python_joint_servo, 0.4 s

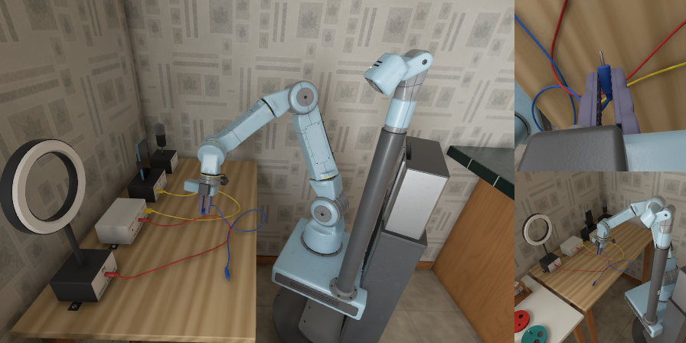R joints 10 20 51 113 -11 51 -79, 408 279 99, -5 33 -94, 98 21 2, 11. Torso joints 350. Base. Camera -25 825 631, 37 -79 -49, -89 -45 5
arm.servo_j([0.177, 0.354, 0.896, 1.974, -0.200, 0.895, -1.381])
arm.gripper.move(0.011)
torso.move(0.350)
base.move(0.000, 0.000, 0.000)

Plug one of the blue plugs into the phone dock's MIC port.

arm.servo_j([0.183, 0.362, 0.757, 1.892, -0.216, 0.880, -1.204])
arm.gripper.move(0.000)
